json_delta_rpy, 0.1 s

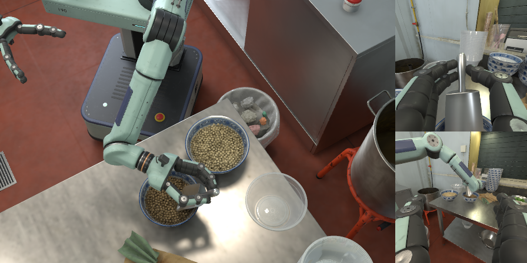R 492 -87 294, 31 95 -7, 95 -31 -3, 152, tips 0 -92 177, 15 90 178, -15 90 178. L 758 500 200, 18 98 -12, 98 -17 11, 13, tips 0 20 176, 15 -16 178, -15 -15 178. Camera 1273 612 1547, -45 -12 -88, -26 97 0

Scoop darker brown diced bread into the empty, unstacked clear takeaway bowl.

{"left": {"position": {"x": 0.0, "y": -4.3, "z": -5.3}, "rotation": {"roll": -0.6, "pitch": 0.2, "yaw": 0.0}, "grip": 0.00}}
